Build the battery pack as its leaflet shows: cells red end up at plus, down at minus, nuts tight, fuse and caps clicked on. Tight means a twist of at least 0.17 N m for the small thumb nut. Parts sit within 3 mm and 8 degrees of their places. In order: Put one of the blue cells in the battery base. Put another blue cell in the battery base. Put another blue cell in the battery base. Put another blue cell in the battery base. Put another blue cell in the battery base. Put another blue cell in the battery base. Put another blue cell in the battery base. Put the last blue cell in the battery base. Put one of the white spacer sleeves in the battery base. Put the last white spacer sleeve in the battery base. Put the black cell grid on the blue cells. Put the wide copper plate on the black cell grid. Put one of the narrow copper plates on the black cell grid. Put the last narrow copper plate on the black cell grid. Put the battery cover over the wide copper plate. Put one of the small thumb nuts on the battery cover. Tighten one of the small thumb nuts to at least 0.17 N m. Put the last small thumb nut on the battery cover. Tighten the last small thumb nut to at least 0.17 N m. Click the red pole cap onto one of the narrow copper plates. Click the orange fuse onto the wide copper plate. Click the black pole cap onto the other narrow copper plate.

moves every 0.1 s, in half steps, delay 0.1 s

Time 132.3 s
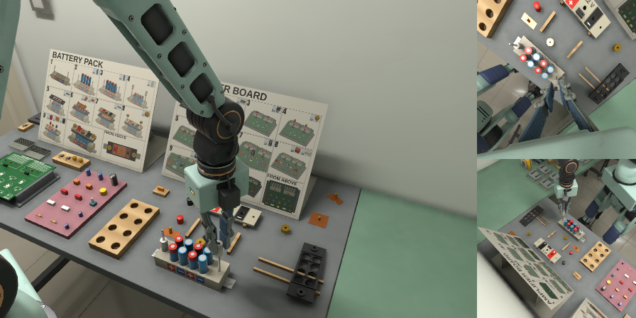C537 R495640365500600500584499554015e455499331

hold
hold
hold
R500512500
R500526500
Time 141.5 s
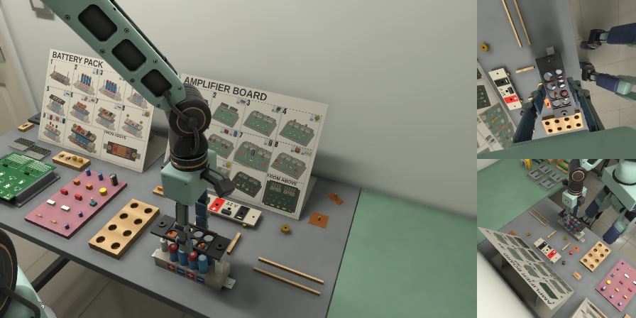C537 R481641371498600501459500409053e433503347

hold
hold
hold
R498502500502500498500
R498504502502500496500
R498506500
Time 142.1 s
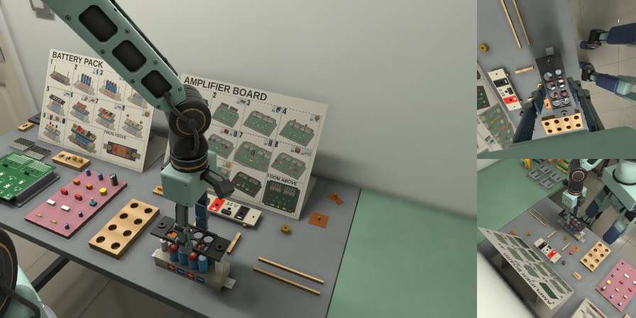C537 R481641371499600501459501409053e433503347

R500510498
R500512500
R500512500
R500510500
R500510500
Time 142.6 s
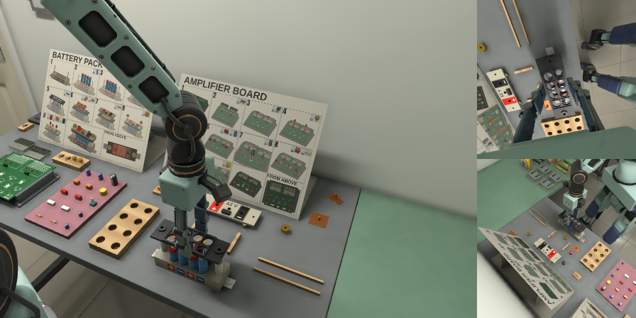C537 R481644372500600501459501409053e433504348

R500510500
R500510500
R500508500
R500508500
R500510500
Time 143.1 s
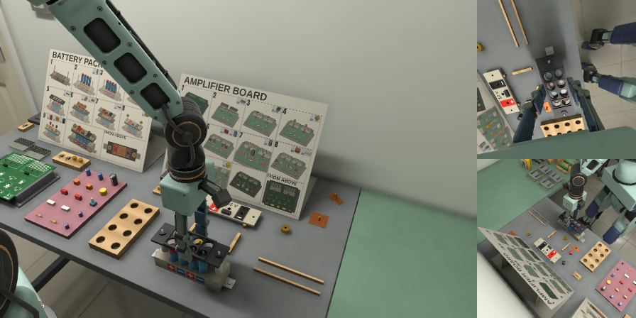C537 R481647372500600501459501409053e435505350

R500510500
R500508500
R500508500
R500510500
R500510500
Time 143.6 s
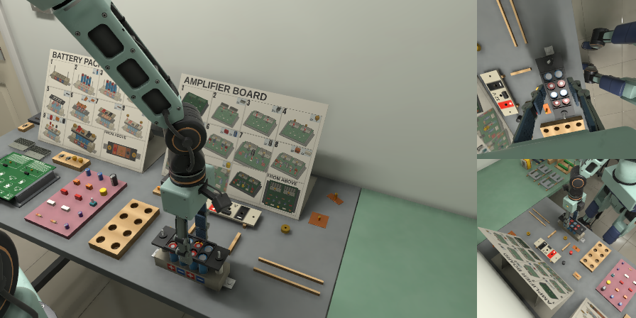C537 R481649372500600502459501409053e436507352

R500506500
R500502500
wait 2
R500502500500500500510
R500502500500500500509
hold
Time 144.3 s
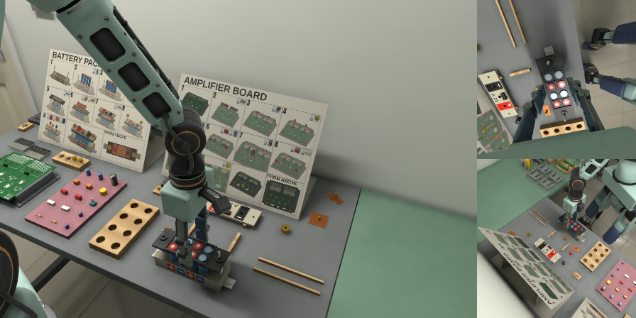C537 R481651372501600501459501409053e436507353

hold
hold
R500500500
R500496500
R500484500
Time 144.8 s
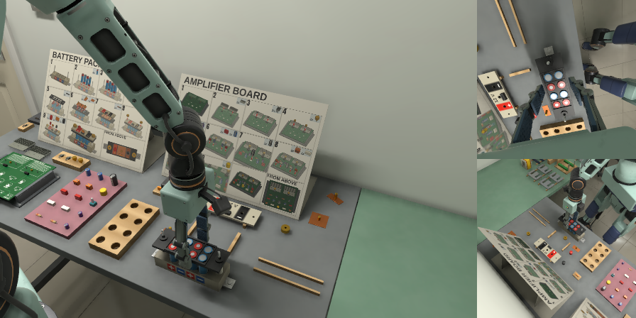C537 R481651371500600501459501409062e437508353

R504476502
R519476509
R537484520500500500460
R562490533
R582494541
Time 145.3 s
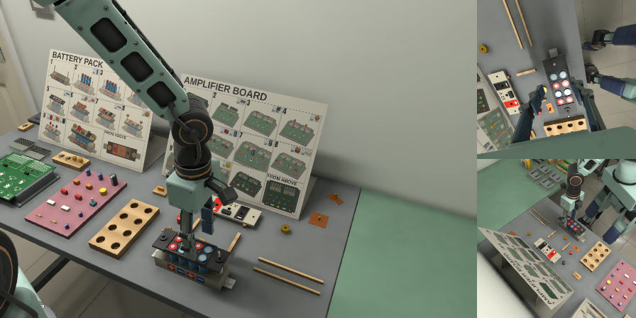C537 R485646374500600502459502409061e436506352

R593498547e541544546
R595500549
R595500551500498500500
R595500549
R595502549
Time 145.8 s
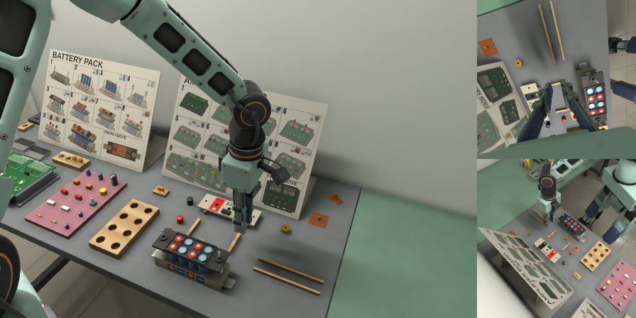C537 R509645386500600501459500409022e448518363

R593502549
R593500549
R593500549502498500500
R595502549
R593506549e569580508
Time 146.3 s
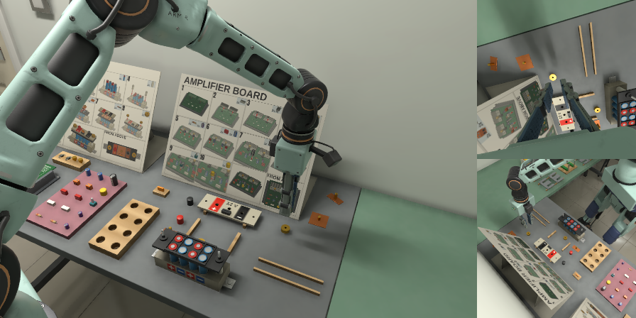C537 R535645400499600500460500408022e465534369

R583514543502500498500
R566528534
R547546525
R529558516
R515552509
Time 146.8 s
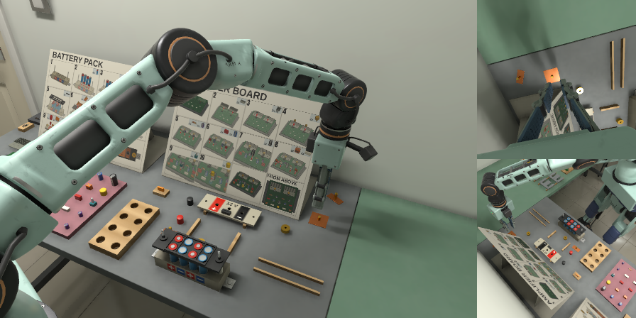C537 R555651410499600499461499408022e482556369

R504536506
R502518502
hold
hold
hold
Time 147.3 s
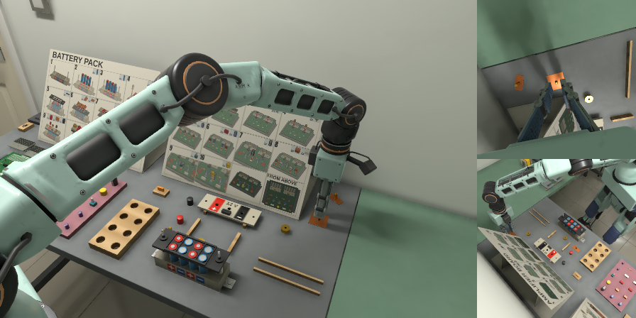C537 R557659411500600500460500408022e485562369

R500514500
R502526498
R502530498
R502522500
R500512500
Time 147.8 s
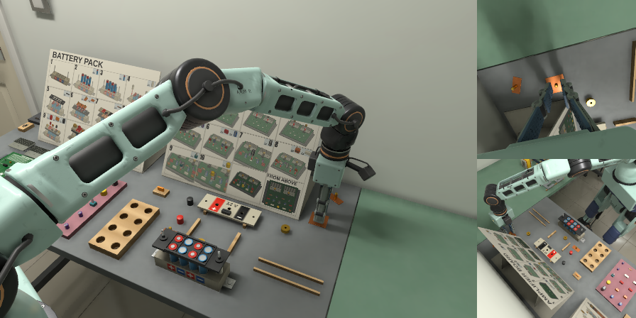C537 R557663411500600501461500408022e485565369

hold
hold
R498500502500500500478
hold
hold
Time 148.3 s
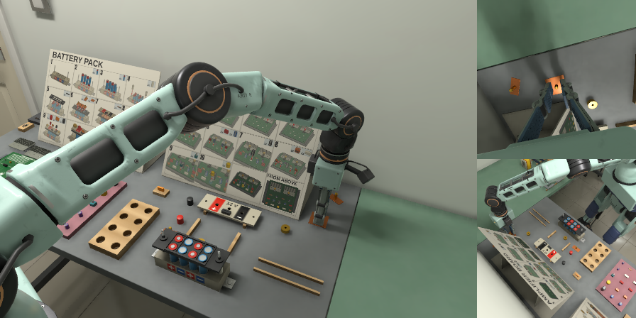C537 R557665411500600501460500408017e486566369

hold
hold
hold
R502496498
R500478498
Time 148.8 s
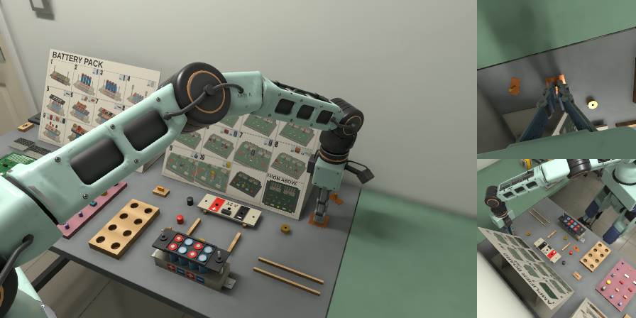C537 R557665411500600501460500408007e486566369

R500456494
R495436478
R488428461
R471432442e456410496
R454446430
